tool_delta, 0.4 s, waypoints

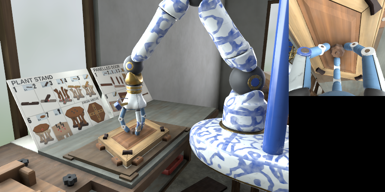R -40 341 870, 0 100 0, -36 0 93, 41, tips 0 -28 146, 24 14 146, -25 15 147. Base. Camera 1209, 0 23 97, 100 1 0

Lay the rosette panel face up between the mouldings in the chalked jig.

R495497460500500500507t500495500i504503500m496502499 B500500500
